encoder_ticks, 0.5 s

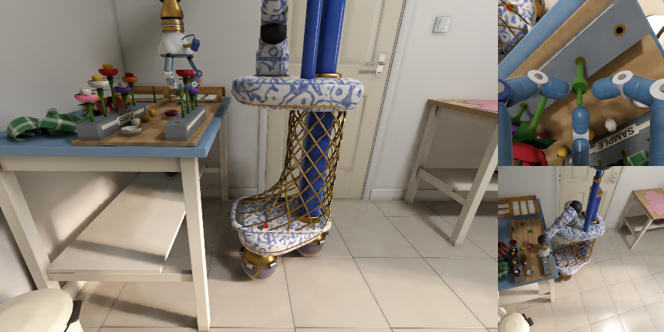R joints -84 45 -49 100 42 56 -2, 365 365 939, -3 1 -100, 94 33 -2, 26, tips 0 -21 132, 18 10 132, -18 10 132. Torso joints 573. Base. Camera 167 1120 1015, -1 -92 -39, -100 1 1
1089,2559,1488,3186,2530,2684,2026,26,0,-21,132,18,10,132,-18,10,132,573,0,0,2048

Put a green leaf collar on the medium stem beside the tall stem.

1059,2442,1397,3214,2438,2761,2021,26,0,-21,133,18,10,132,-18,10,132,573,0,0,2048
